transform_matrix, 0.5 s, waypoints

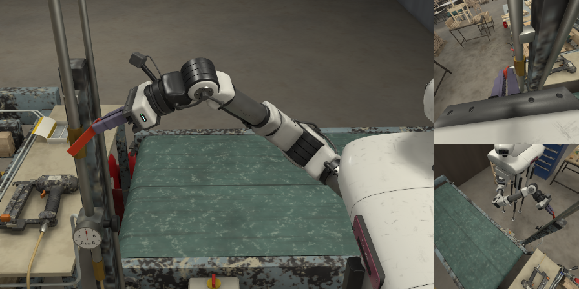R 373 648 612, 0 90 -43, 100 0 0, 6. Camera -546 418 1117, 86 0 -52, -1 -100 -1
matrix: -0.001 1.000 0.001 0.373 0.434 -0.001 0.901 0.648 0.901 0.001 -0.434 0.612; gripper: 0.006

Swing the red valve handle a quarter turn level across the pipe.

matrix: -0.010 1.000 -0.005 0.372 0.366 0.008 0.930 0.632 0.930 0.008 -0.366 0.545; gripper: 0.000
